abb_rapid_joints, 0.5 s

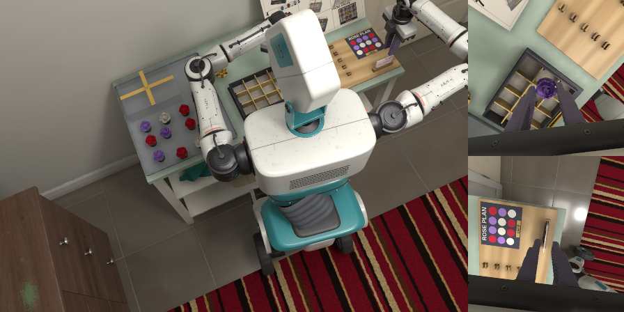R joints 110 79 -107 101 -85 92 -77, 413 -447 127, 0 0 -100, -99 -15 0, 22. L joints 92 4 -88 80 92 -92 40, 453 -43 118, 0 0 -100, -58 -81 0, 40. Torso joints 277. Base. Camera -426 207 1461, 40 0 -92, -24 -96 -11
T_ROB_R: MoveAbsJ [110.3,78.7,-107.1,101.1,-85.4,91.8,-76.9], vmax, fine, tool0;
T_ROB_R: g_MoveTo 22.3;
T_ROB_L: MoveAbsJ [91.9,4.0,-88.0,79.6,91.6,-92.4,40.0], vmax, fine, tool0;
T_ROB_L: g_MoveTo 39.5;
Set_torso [277.4];
Set_base [0.0,0.0,0.0];

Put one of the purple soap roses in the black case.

T_ROB_L: MoveAbsJ [87.3,4.2,-90.8,80.2,87.4,-88.5,39.9], vmax, fine, tool0;
T_ROB_L: g_MoveTo 35.6;
